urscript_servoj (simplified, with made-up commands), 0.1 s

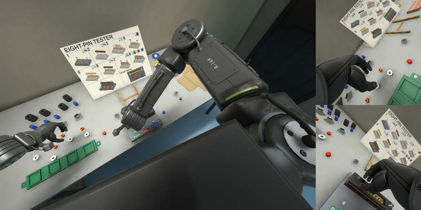R joints 92 12 -126 124 34 -76 122, 387 9 902, 0 0 -100, 99 14 0, 11, tips 13 27 104, 20 51 106, 5 51 105, -8 34 55, -18 33 50. L joints 87 85 -115 131 38 -44 57, 414 296 937, 0 0 -100, -98 20 0, 30, tips 13 -18 105, 20 -61 106, 6 -60 106, -8 -33 55, -18 -33 50. Torso joints 779. Base. Camera 115 -25 1434, 47 -21 -86, -40 -92 0
right: servoj([1.6123, 0.2128, -2.1987, 2.1622, 0.5964, -1.3263, 2.1347])
right: rq_move(221)
right: set_thumb([0.013, 0.027, 0.104])
right: set_index([0.020, 0.051, 0.106])
right: set_middle([0.005, 0.051, 0.105])
right: set_ring([-0.008, 0.034, 0.055])
right: set_little([-0.018, 0.033, 0.050])
left: servoj([1.5246, 1.4824, -2.0083, 2.2849, 0.6640, -0.7614, 0.9930])
left: rq_move(159)
left: set_thumb([0.013, -0.018, 0.105])
left: set_index([0.020, -0.061, 0.106])
left: set_middle([0.006, -0.060, 0.106])
left: set_ring([-0.008, -0.033, 0.055])
left: set_little([-0.018, -0.033, 0.050])
set_torso([0.779])
set_base([0.000, 0.000, 0.0000])

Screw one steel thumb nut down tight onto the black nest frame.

right: servoj([1.6890, 0.2755, -2.2162, 2.2315, 0.6177, -1.2978, 2.1296])
right: rq_move(218)
right: set_thumb([0.013, 0.028, 0.105])
left: servoj([1.5245, 1.4814, -2.0084, 2.2853, 0.6626, -0.7624, 0.9945])
left: set_thumb([0.013, -0.017, 0.105])
left: set_little([-0.017, -0.033, 0.050])
